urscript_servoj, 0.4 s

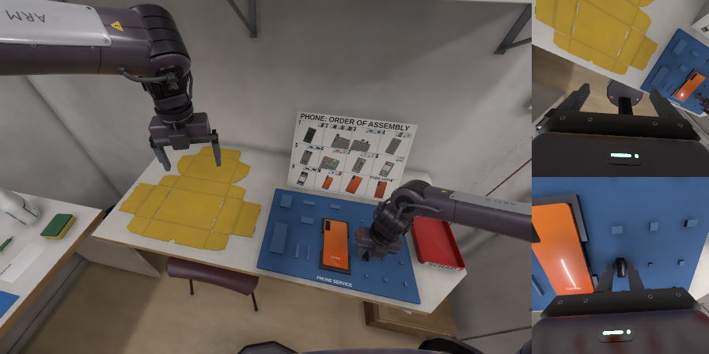R joints 71 73 -104 104 -60 -13 -42, 377 -367 26, 0 0 -100, -34 -94 0, 25. L joints 133 15 -131 88 -64 42 157, 536 111 339, 0 0 -100, 0 -100 0, 110. Torso joints 853. Base. Camera 135 -13 703, 67 -9 -74, -13 -99 0
servoj([1.2379, 1.2744, -1.8142, 1.8095, -1.0396, -0.2207, -0.7340]) # right
rq_move(198) # right
servoj([2.3189, 0.2690, -2.2920, 1.5324, -1.1212, 0.7300, 2.7363]) # left
rq_move(0) # left
set_torso([0.853])
set_base([0.000, 0.000, 0.0000])

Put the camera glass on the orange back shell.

servoj([1.2421, 1.2808, -1.8111, 1.8151, -1.0457, -0.2193, -0.7336]) # right
rq_move(223) # right
